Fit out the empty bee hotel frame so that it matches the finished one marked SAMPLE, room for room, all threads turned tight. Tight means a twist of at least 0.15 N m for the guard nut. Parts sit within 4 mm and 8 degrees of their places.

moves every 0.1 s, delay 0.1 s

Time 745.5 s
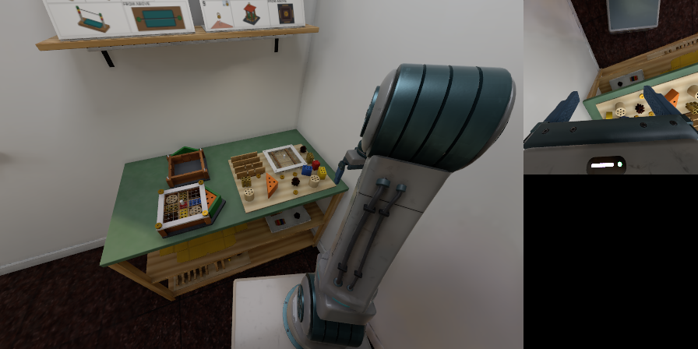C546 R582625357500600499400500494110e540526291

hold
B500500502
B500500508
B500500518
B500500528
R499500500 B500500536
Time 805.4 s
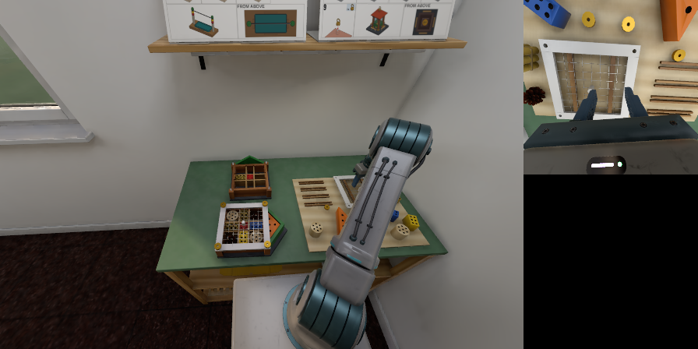C546 R620670390499600500401499484047e576564330

R561503490500517500500
R559505490500517500500
R556506491500515499500
R549507493501511499500
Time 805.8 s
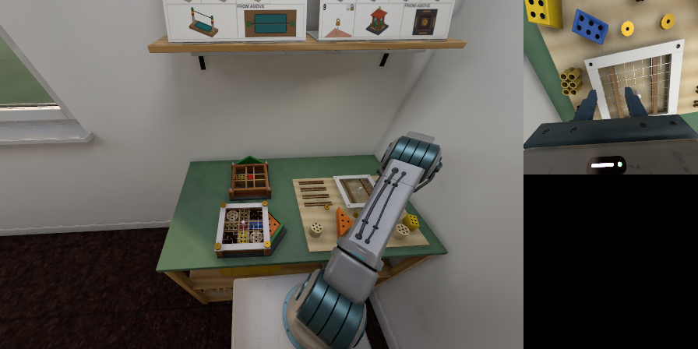C546 R646671385499600499400499509047e589576330

R539507494501506500500
R527508495500503500500
R517509497
R508506499
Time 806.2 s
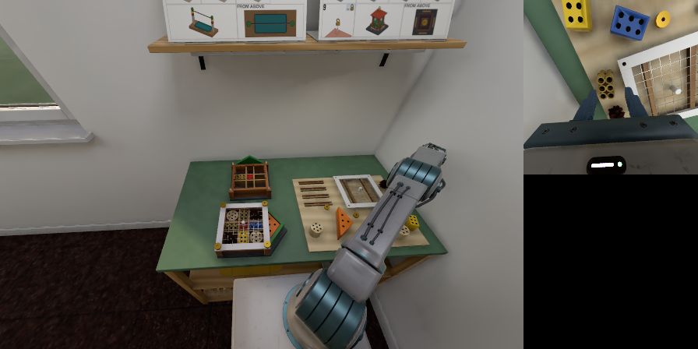C546 R664675382499600500402499521047e600594328

hold
hold
hold
hold
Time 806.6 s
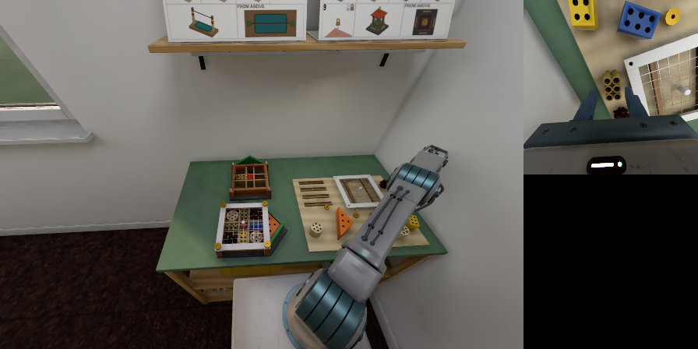C546 R665676382500600500402500521047e600594328

hold
hold
R499500500
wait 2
R500499501
R500500501
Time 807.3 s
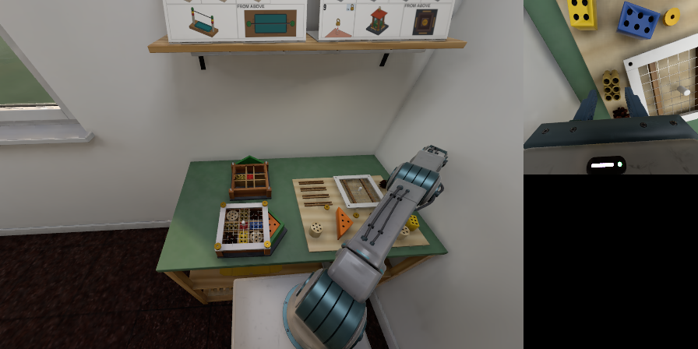C546 R665676382500600500402500521047e600594328

R499507501500499500500
R498514501
R499517501
R499514501
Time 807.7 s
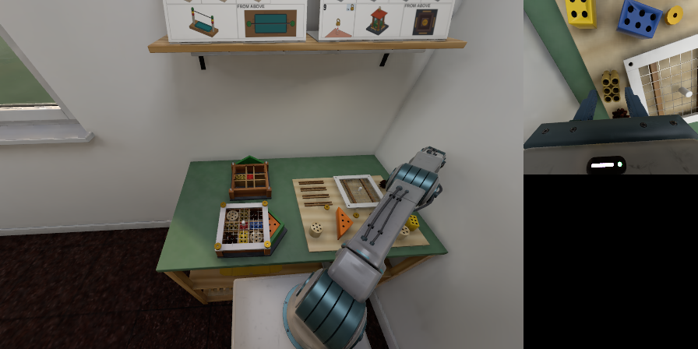C546 R665680383500600500402500520047e600597329

R500508500
hold
hold
hold
